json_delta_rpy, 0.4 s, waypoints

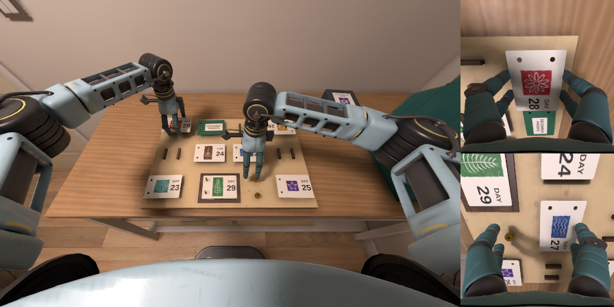R 421 -65 72, -1 0 -100, 100 1 -1, 112, tips 19 -65 131, 19 65 131, -19 65 131, -19 -66 131. L 582 209 60, 0 0 -100, 100 -2 0, 72, tips 19 43 131, 19 -46 131, -19 -45 131, -19 44 131. Base. Head 0 56. Camera 126 0 534, 56 0 -83, 0 -100 0

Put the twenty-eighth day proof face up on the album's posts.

{"right": {"position": {"x": 43.4, "y": -50.8, "z": 2.7}, "rotation": {"roll": -0.3, "pitch": -0.2, "yaw": -0.1}, "index": {"index_x": 0.0, "index_y": 0.4, "index_z": -0.3}, "middle": {"middle_x": 0.0, "middle_y": -0.1, "middle_z": 0.1}, "ring": {"ring_x": 0.0, "ring_y": -0.4, "ring_z": -0.1}}, "left": {"position": {"x": -106.4, "y": -83.1, "z": 9.3}, "rotation": {"roll": 0.1, "pitch": -0.2, "yaw": 0.5}, "grip": 0.51, "thumb": {"thumb_x": 0.0, "thumb_y": -8.7, "thumb_z": -0.1}, "index": {"index_x": 0.0, "index_y": 14.8, "index_z": -0.1}, "middle": {"middle_x": 0.0, "middle_y": 13.7, "middle_z": -0.1}, "ring": {"ring_x": 0.0, "ring_y": -11.9, "ring_z": -0.1}}, "base": {"forward": -0.1, "left": 0.1, "turn_left": 0.0}}
